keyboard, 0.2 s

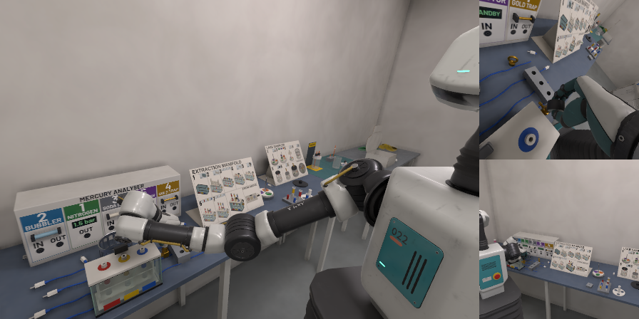R -224 539 641, 0 100 0, 51 0 86, 15, tips 14 32 123, 26 58 125, 7 65 124, -10 43 56, -22 42 51. Base. Camera 685, 2 33 95, 100 -7 0

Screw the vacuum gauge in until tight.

> x14 thumb -7 -24 12 index 4 14 7 middle 1 8 3
